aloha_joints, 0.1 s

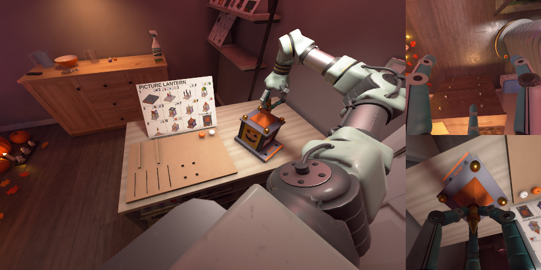R joints 51 94 -42 86 -131 123 114, 323 -645 253, 0 0 -100, 96 29 0, 20, tips 0 -18 146, 16 9 146, -16 9 145. L joints 54 95 -39 116 -127 128 -113, 308 501 277, 0 0 -100, 0 -100 0, 142, tips 0 82 147, 71 -41 147, -71 -41 147. Torso joints 401. Base. Head -40 46. Camera 85 -53 637, 53 -45 -72, -65 -76 0
[0.944, 1.650, -0.683, 2.019, -2.211, 2.237, -1.964, 1.00, 0.000, 0.082, 0.147, 0.071, -0.041, 0.147, -0.071, -0.041, 0.147, 0.890, 1.634, -0.731, 1.497, -2.288, 2.149, 1.984, 0.14, 0.000, -0.018, 0.146, 0.016, 0.009, 0.146, -0.016, 0.009, 0.145, 0.401, 0.000, 0.000, 0.000, -0.701, 0.800]

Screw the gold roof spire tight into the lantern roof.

[0.944, 1.650, -0.683, 2.019, -2.211, 2.237, -1.964, 1.00, 0.000, 0.082, 0.147, 0.071, -0.041, 0.147, -0.071, -0.041, 0.147, 0.916, 1.632, -0.756, 1.499, -2.292, 2.152, 2.673, 0.04, 0.000, -0.006, 0.140, -0.001, 0.000, 0.137, -0.003, 0.000, 0.138, 0.401, 0.000, 0.000, 0.000, -0.700, 0.800]
